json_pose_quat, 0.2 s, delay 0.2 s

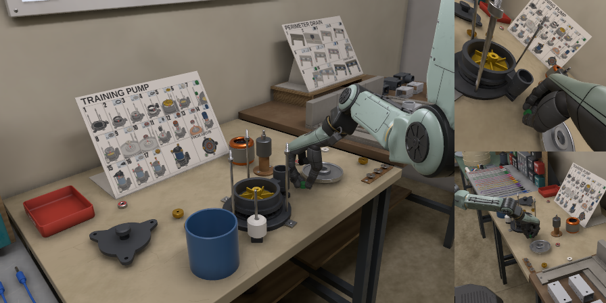R 486 -120 32, 0 0 -100, 95 31 0, 7, tips 19 42 149, 31 68 150, 7 69 150, -14 50 71. Base. Camera -148 509 516, 78 -48 -40, -55 -83 -6
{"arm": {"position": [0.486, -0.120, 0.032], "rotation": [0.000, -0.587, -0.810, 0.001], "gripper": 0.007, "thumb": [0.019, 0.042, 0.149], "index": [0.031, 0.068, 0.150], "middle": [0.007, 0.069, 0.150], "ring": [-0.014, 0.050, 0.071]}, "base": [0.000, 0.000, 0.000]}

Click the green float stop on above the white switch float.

{"arm": {"position": [0.485, -0.120, 0.045], "rotation": [0.001, -0.587, -0.810, 0.001], "gripper": 0.000, "thumb": [0.021, 0.059, 0.144], "index": [0.029, 0.059, 0.147], "middle": [0.007, 0.062, 0.146], "ring": [-0.014, 0.052, 0.067]}}
